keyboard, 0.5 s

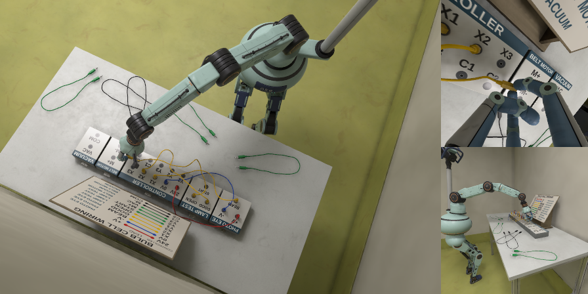R -214 1435 407, -28 95 -16, -91 -22 34, 16, tips 0 28 100, 11 0 141, -10 1 141. Base. Camera 1531, 11 95 30, 99 -11 0

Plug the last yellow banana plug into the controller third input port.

> a3 f17 s1 i14 q11 j3 x15
